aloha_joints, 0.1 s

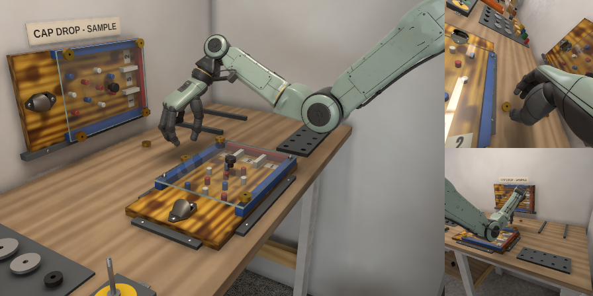R joints -36 35 81 33 -97 -53, 513 465 75, 0 -1 -100, -17 99 0, 37, tips 19 28 148, 31 84 150, 8 85 150, -14 49 79. Torso joints 644. Base. Camera -454 684 455, 87 -30 -39, -33 -95 0
[-0.634, 0.611, 1.420, 0.570, -1.689, -0.933, 0.32, 0.019, 0.028, 0.148, 0.031, 0.084, 0.150, 0.008, 0.085, 0.150, -0.014, 0.049, 0.079, 0.644, 0.000, 0.000, 0.000]

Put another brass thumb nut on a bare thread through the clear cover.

[-0.632, 0.602, 1.393, 0.563, -1.653, -0.957, 0.32, 0.019, 0.028, 0.148, 0.031, 0.085, 0.150, 0.009, 0.085, 0.150, -0.013, 0.049, 0.079, 0.644, 0.000, 0.000, 0.000]
